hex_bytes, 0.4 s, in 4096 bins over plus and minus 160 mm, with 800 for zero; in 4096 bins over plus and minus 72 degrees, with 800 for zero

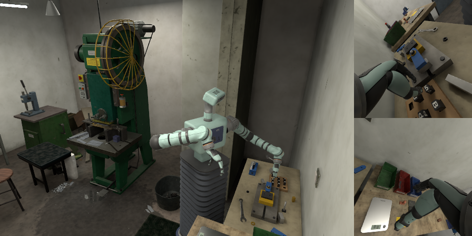R 211 709 1041, 0 100 0, 55 -1 -84, 81, tips 13 -10 103, 18 89 104, 3 90 105. L 787 1123 1531, 0 100 -1, 32 1 95, 11, tips 13 -23 104, 12 -56 105, 5 -36 62. Base. Camera 2083, 0 37 93, 100 0 0

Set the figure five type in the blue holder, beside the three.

8008008008008008000008008008008008008008008008007FB80590A7F28067FFDCA800800800800800800800800800800800800
